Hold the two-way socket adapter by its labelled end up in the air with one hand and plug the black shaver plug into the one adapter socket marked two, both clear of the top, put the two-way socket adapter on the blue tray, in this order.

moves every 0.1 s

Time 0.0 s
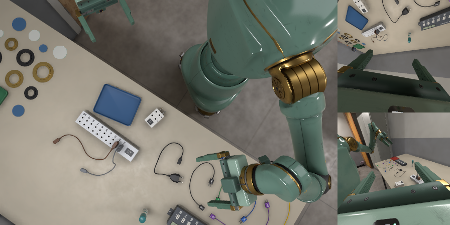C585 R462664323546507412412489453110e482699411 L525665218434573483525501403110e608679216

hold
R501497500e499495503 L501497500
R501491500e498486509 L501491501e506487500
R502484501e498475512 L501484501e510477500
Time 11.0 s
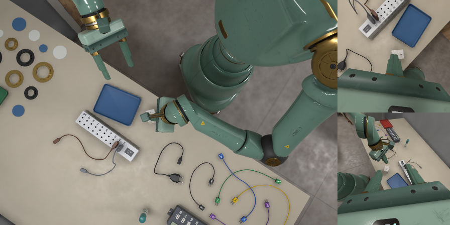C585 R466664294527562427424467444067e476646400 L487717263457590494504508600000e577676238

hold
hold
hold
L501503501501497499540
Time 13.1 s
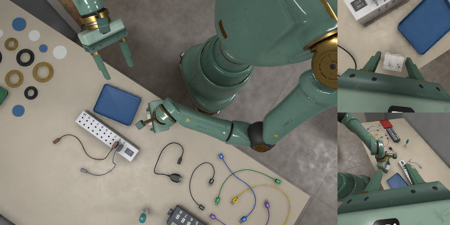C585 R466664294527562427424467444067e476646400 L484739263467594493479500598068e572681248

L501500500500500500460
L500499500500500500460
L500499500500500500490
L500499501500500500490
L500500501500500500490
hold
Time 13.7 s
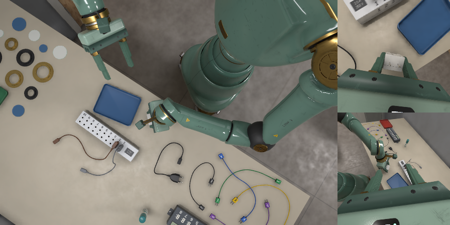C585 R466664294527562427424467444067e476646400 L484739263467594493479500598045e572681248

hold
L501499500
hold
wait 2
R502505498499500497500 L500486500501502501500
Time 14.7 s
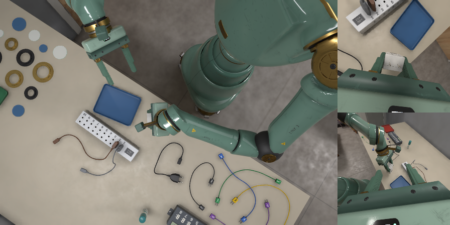C585 R468671291534556424420476446067e478651398 L484724263461592509499490599045e575677241

R505521491497500490500 L502463499510521510500
R506522490497500490500 L502464498510521511500
R506523489498500489500 L503466498510521512500
R507523488498500489500 L504467497510521513500
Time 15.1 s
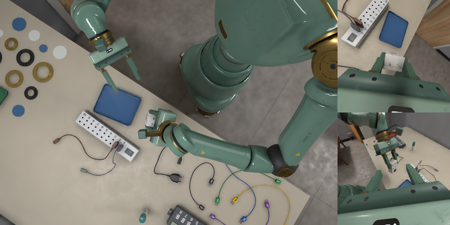C585 R470681287543547423417487446067e482657393 L485710262454582534530479593045e581670231

R508521487498499489500 L505468496510520514500
R509520487499499489500 L504469495509519515500
R510519485499499489500 L505470495509518516500
R510517484499499489500 L505472495509518517500
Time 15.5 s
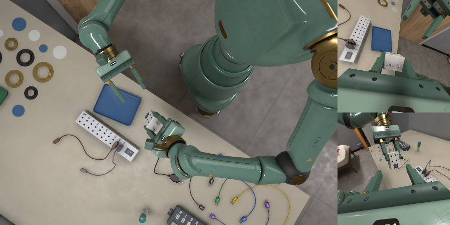C585 R473688281550539423416498445067e486661384 L486699260450568554555477580045e586666227

R510513485499499490500 L505474495509517517500
R510509486499499491500 L505477495508515516500
R510506486499499492500 L505480496507513516500
R509503487500500494500 L504484497506510514500
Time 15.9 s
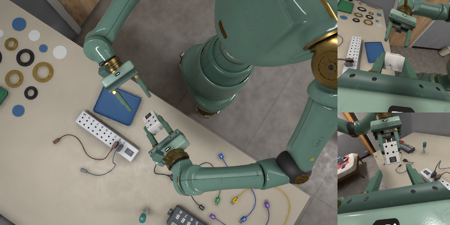C585 R478693275556530423418508443067e490661374 L488689258451548572576484563045e588667227

R508501489500500497500 L503488498505507511500
R505500494500500499500 L501494500503504506500
hold
hold
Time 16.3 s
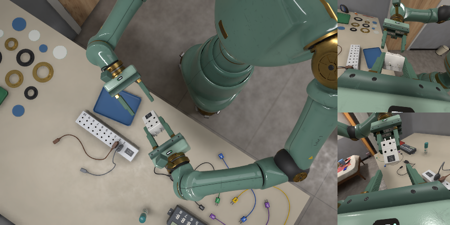C585 R480693272557528423418511443067e492661370 L489686258451540578582489557045e587668229

L501499500
L501499500
hold
hold
R506499492
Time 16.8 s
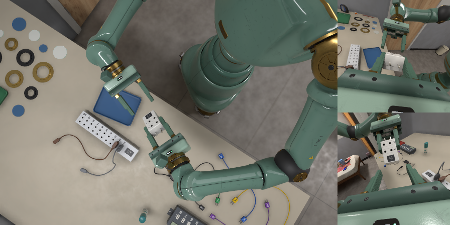C585 R480693272557528423418511444067e491661370 L489686258451540578582489557045e587668229

R513498484500499500500
R516498480
R515498480
R512499484
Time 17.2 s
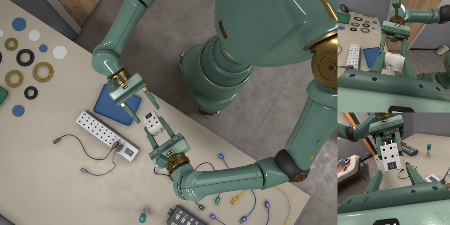C585 R485693265558528423419511443067e494660364 L489686258451540578582489557045e587668229

R508499489
R504499495
hold
R500500501
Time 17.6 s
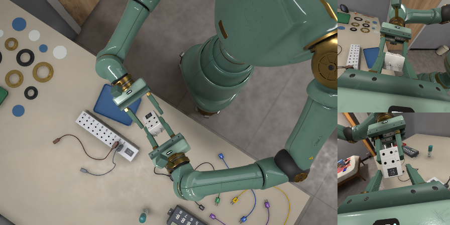C585 R487692261558528423419511443067e495659362 L489686258451540578582489557045e587668229

hold
hold
R501499500500500500460
R501499500500500500460
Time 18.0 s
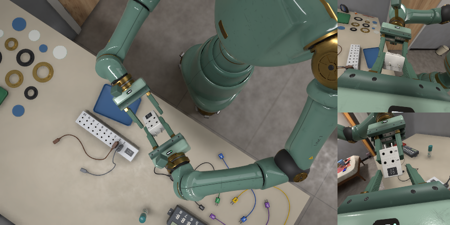C585 R487692262558528423419511443067e495659362 L489686258451540578582489557045e587668229

R500500501500500500460
R500500501500500500460
R500500500500500500490
R500500500500501500490
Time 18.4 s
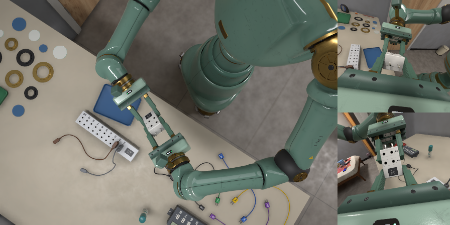C585 R487692262558528423419511443045e495659362 L489686258451540577581489557045e587668229

R500500500500501500490
hold
hold
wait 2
L501499501500500500517
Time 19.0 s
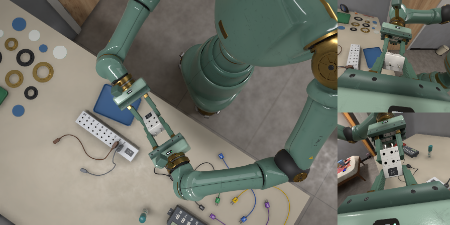C585 R488692262558528423419511443045e495659362 L489686258451540578582489557045e587668229

hold
hold
hold
L504496493
L511489481
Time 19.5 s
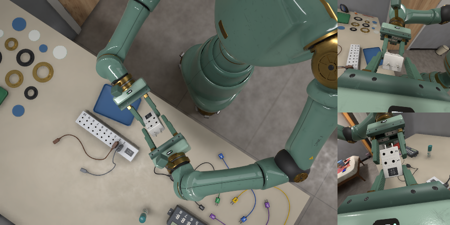C585 R487693262557528423418511443045e495659362 L489686258451540578582489557062e588668228

L518486468499499498500
L522489458496498495500
R500499500501500501500 L523498451492496490500
R499499499502501503500 L522510449488492485500
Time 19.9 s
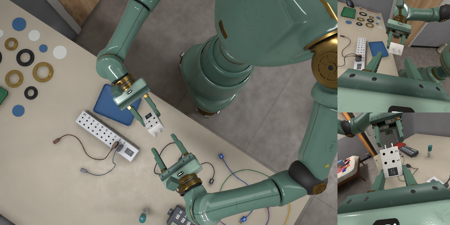C585 R487693261557529423418511443045e495659362 L498681240452548573579486560062e594658221

R498499498502502505500 L519524451486489482494
R499499498503502506500 L516535454485488481500
R498500498504502507500 L513544458484487482500e500496498
R498500498504502507500 L510550463484487483500
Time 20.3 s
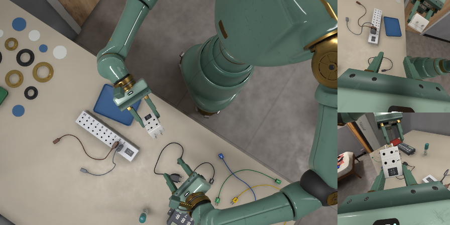C585 R486693260552537423416507446045e494659364 L505695220457573553563482576056e597652217

R498500498504503507500 L507555469484486484500
R499499498503503507500 L505556474484486485500
R499499499503502506500 L503557478484486486500
R499499499503501505500 L501555483484485487500
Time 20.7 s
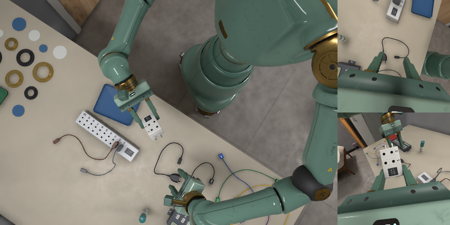C585 R486693260546545424414502449045e492659366 L508715209466589531545487588056e593656220

R498499499503501505500 L500550488485487490500
R499499499502501504500 L499542494489491493500
R500500500502501503500 L499529498493495496500
L499514501
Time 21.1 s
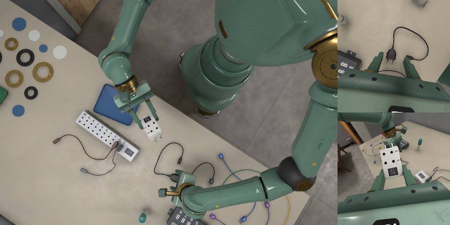C585 R485693259541551425413498451045e491658366 L508735204476597509529499596056e587663224

R500499500 L499503501
hold
hold
hold
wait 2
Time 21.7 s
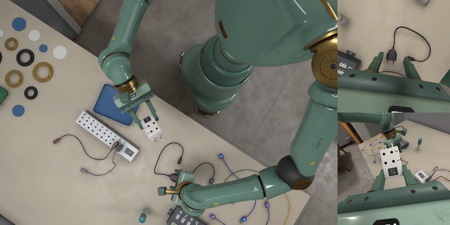C585 R485693259541552425413498451045e491657366 L508736204476597508529500596056e587663224

hold
hold
R501500501
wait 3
L499509499500499500500
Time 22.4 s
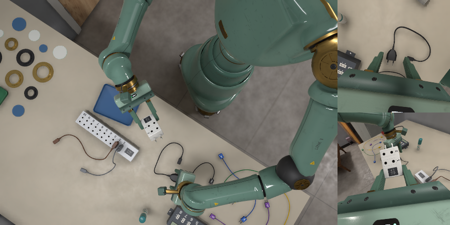C585 R485693259541552425413498451045e491658366 L508736204475597508529500596056e587663224

L499518497500498500500
L499522498
L500521499
L500516500
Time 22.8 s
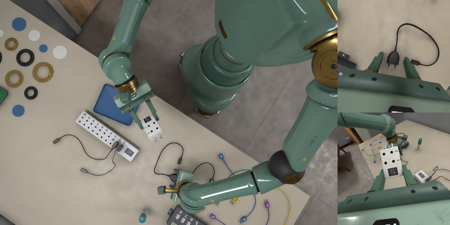C585 R485693259541552425413498451045e491658366 L507745203476597508528499596056e583666228

L501511500
L501506500
hold
hold
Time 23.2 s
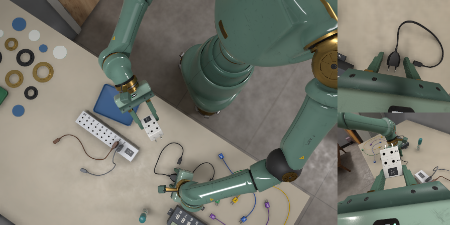C585 R485693259541552425413498451045e491657366 L508748203475597507528500596056e582668229

L500499500500500501460
L500499500500500501460
L500499500500500500460
L500499501500500500490
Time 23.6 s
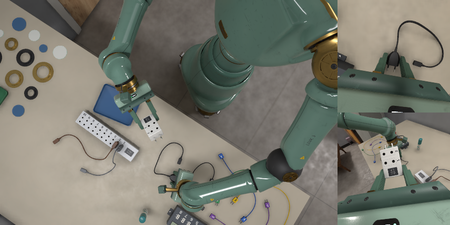C585 R485693259541552425413498451045e491658366 L508748203475597507528500596034e582668229

L500499501500500500490
L501500500500500500490
hold
hold
R501498500 L499484502
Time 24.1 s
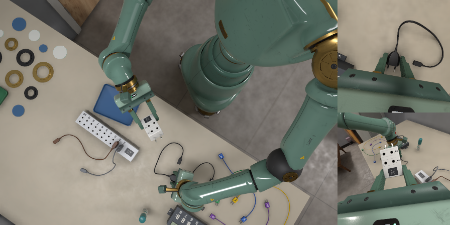C585 R485693259541552425413498451045e491657366 L508748203475597507528500596034e582668229

R501497499 L498467505502502502500
R501496499499500501500 L498454509507507505500
R502496498 L497449515511512508500
R501496498500501502500 L495445519513514510500
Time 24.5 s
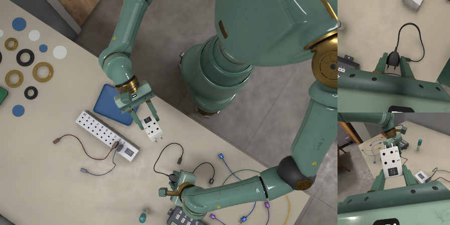C585 R486692258541552425413497451045e491657366 L506731207470594517536494593034e588662224

R501496498 L494445521513513511500
R501496499 L493444523512512512500
R501497499499500501500 L493445525512512511500
R501497499 L493445527511512511500
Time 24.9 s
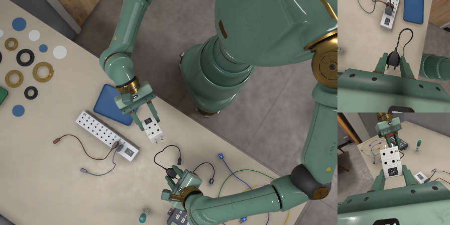C585 R486691258539553425413496451045e491657366 L504712215461585536551487585034e593656219

R501497499500500501500 L492446528511511512500
R501497499500500501500 L492447529511511513500
R502497498500500502500 L492447530512511514500
R501497499 L491448532512511515500
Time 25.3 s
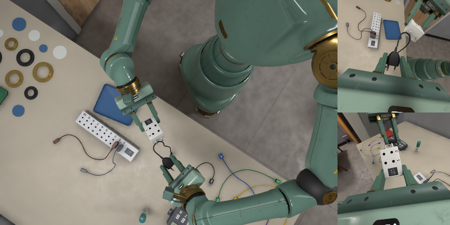C585 R486690257538553425413493451045e491656366 L500687229454569556567485572034e595652218

R501497499500501501500 L490449534512511516500
R500498499 L489452535512511517500
R501498499 L488456536514510519500e489518510
L488466536514510520500
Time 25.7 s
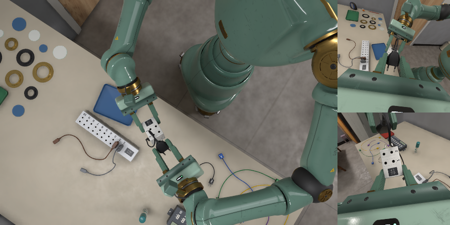C585 R486689256537554424413493452045e490656366 L495668243451546574580492559034e592656219

L488476533514509521500
L489489528513507519500
L490501522511505517500
L492512516507503511500
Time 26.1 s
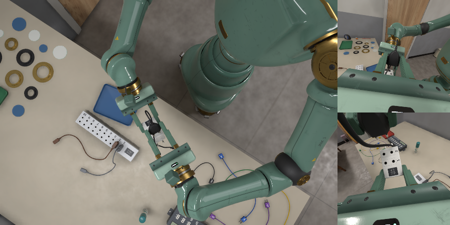C585 R486689256537554424413493452045e490656366 L490663255451518585587505549034e586667228

L494517511
L497512506
L499504502
hold
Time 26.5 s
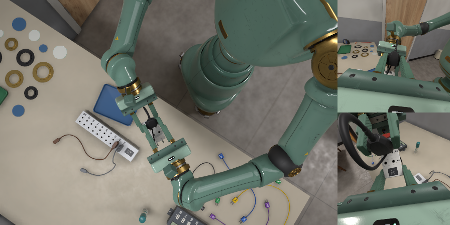C585 R486689256537554424413493452045e490656366 L488667258451514586587507548034e584671232

hold
hold
hold
hold
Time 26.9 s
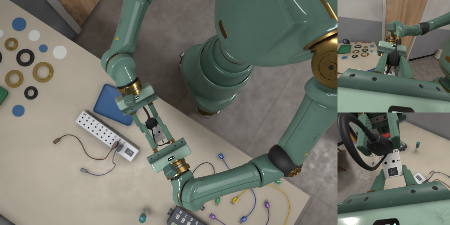C585 R486689256537554424413493452045e490656366 L488667258451514586587507548034e584671231

hold
hold
hold
hold
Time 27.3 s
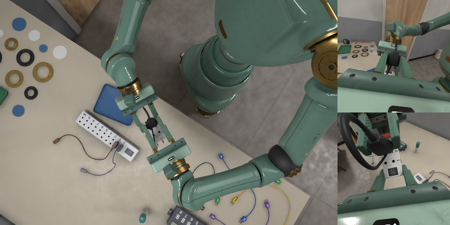C585 R486689256537554424413493452045e490656366 L488667258451514586587507548034e584671231

hold
hold
hold
hold
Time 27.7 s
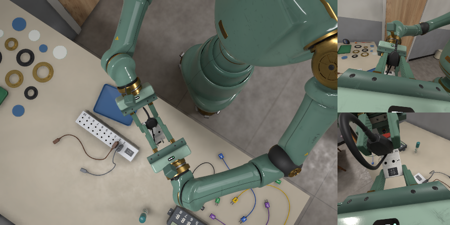C585 R486689256537554424413493452045e490656366 L488667258451514586587507548034e584671231

hold
hold
hold
hold
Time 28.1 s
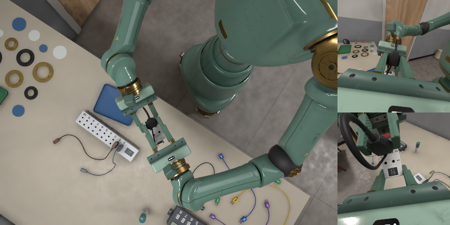C585 R486689256537554424413493452045e490656366 L488667258451514586587507548034e584671231

hold
hold
hold
hold
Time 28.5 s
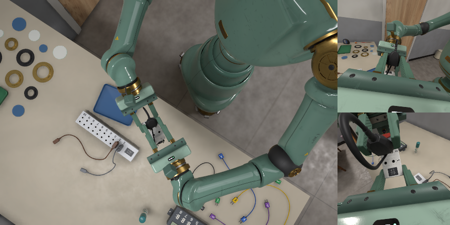C585 R486689256537554424413493452045e490656366 L488667258451514586587507548034e584671231

hold
hold
hold
hold
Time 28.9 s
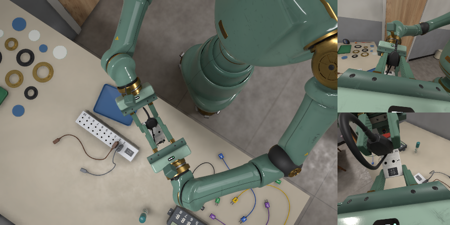C585 R486689256537554424413493452045e490656366 L488667258451514586587507548034e584671231

L493498496
L484497491
L478497488
L477497488
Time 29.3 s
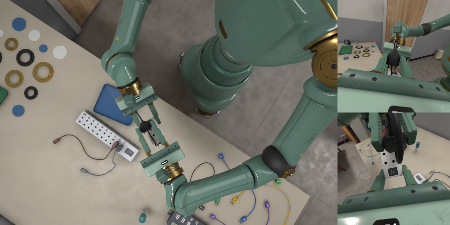C585 R486689256537554424413493452045e490656366 L482667255451514586587507548034e577669231

L480497489
L484497491
L491498495
hold
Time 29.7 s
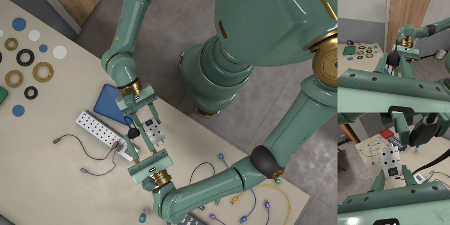C585 R486689256537554424413493452045e490656366 L476666251451514586587507548034e570666231

hold
L501499500
hold
hold
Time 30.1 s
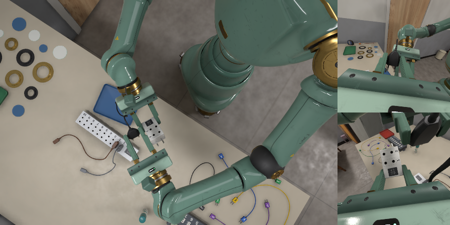C585 R486689256537554424413493452045e490656366 L476666251451514586587507549034e570666231

hold
hold
hold
hold
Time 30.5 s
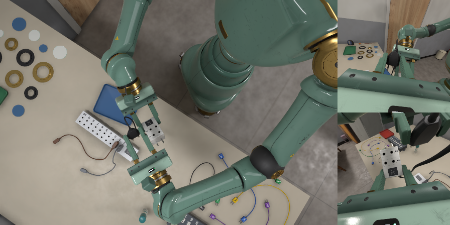C585 R486689256537554424413493452045e490656366 L476666251451514586587507549034e570666231

hold
hold
hold
hold
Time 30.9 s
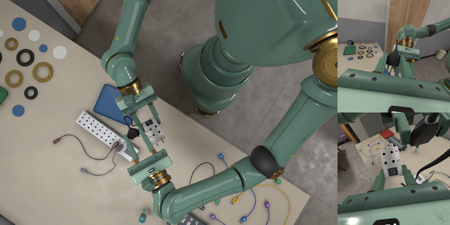C585 R486689256537554424413493452045e490656366 L476666251451514586587507549034e570666231

hold
hold
hold
hold
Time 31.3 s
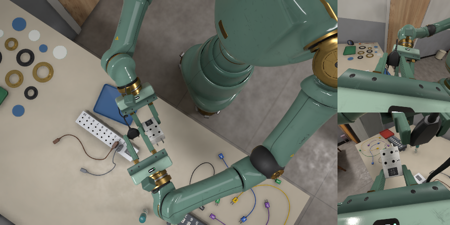C585 R486689256537554424413493452045e490656366 L476666251451514586587507549034e570666231

hold
hold
hold
hold
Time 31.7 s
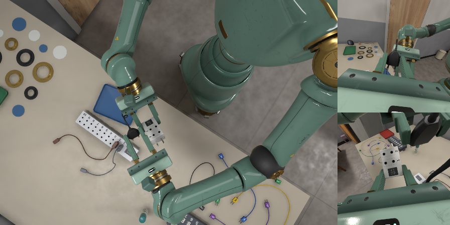C585 R486689256537554424413493452045e490656366 L476666251451514586587507549034e570666231

hold
hold
hold
hold
